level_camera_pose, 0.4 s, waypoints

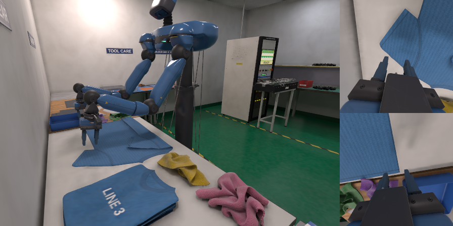R -645 409 1221, 0 100 0, -84 0 -55, 44. L -402 389 783, -14 99 -10, 83 17 54, 45. Base. Camera 1278, 0 29 96, 100 1 0
R339602555500600500416500445044 L399597446486599490583517554045 B500500500

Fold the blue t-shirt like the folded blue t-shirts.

R339613556 L399608446486599490583517554045
